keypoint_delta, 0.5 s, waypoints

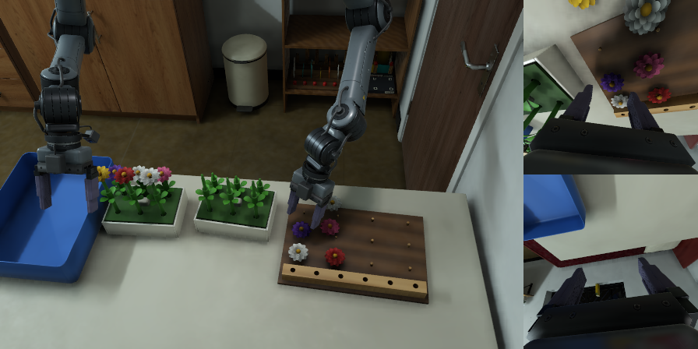R -445 746 574, -7 82 -57, 99 0 -12, 94. L 60 948 669, -21 94 -26, 77 0 -63, 63. Base. Camera 1787, -4 76 65, 100 5 0

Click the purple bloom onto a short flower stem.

R500500500 L494547492501500499501501499 B500500500
